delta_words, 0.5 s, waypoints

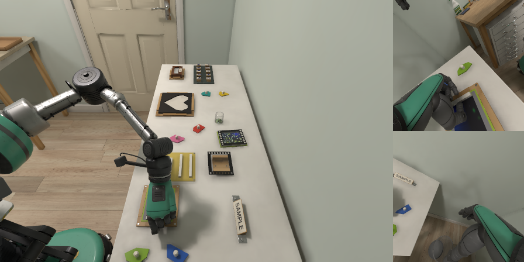R -160 366 8, 0 100 -1, 95 0 -30, 96, tips 15 -12 123, 21 106 124, 4 106 125, -13 107 122, -28 104 102. L -105 602 268, 0 100 0, -7 0 100, 9, tips 17 -29 106, 18 -64 107, 7 -43 70, -10 -41 63, -22 -40 55. Base. Camera 1410, 1 68 73, 100 -1 0

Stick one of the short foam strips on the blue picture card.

R left 1 away 1t500500500 L left 2 up 6 away 8 cw 1 open 1t500500500i500499500m500500503r500501503l500501504 B501500500
